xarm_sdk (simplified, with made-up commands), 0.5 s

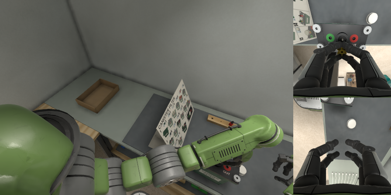R 460 -399 1035, 0 0 -100, 99 11 0, 16, tips 19 -16 146, 18 16 146, -18 15 146, -18 -15 147. L 425 -185 1030, -1 0 -100, -2 -100 0, 0, tips 19 4 146, 18 -6 146, -18 -5 146, -18 5 146. Base. Camera 103 34 1636, 60 31 -74, 46 -89 0
right.set_servo_cartesian([460.3, -399.3, 1035.0, -180.0, 0.1, 96.1])
right.set_gripper_position(108)
right.move_thumb(18.8, -15.9, 146.4)
right.move_index(18.4, 16.1, 146.5)
right.move_middle(-18.4, 15.3, 146.3)
right.move_ring(-18.4, -15.4, 146.5)
left.set_servo_cartesian([425.3, -184.9, 1029.6, 179.8, 0.5, -1.0])
left.set_gripper_position(0)
left.move_thumb(18.6, 4.1, 145.7)
left.move_index(18.4, -6.4, 145.7)
left.move_middle(-18.4, -5.2, 145.8)
left.move_ring(-18.4, 5.2, 145.7)
base.move(0.0, 0.0, 0.0)

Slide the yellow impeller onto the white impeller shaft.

right.set_servo_cartesian([460.4, -399.3, 1035.0, -179.9, 0.1, 96.1])
right.set_gripper_position(109)
right.move_thumb(18.8, -15.7, 147.3)
right.move_index(18.4, 16.3, 146.4)
right.move_middle(-18.4, 14.7, 146.7)
right.move_ring(-18.4, -15.3, 146.3)
left.set_servo_cartesian([436.3, -185.9, 1014.3, 179.7, 0.3, -1.0])
left.move_thumb(18.4, -0.3, 143.7)
left.move_index(18.4, 0.2, 143.0)
left.move_middle(-18.4, -1.8, 144.5)
left.move_ring(-18.4, 1.8, 144.3)
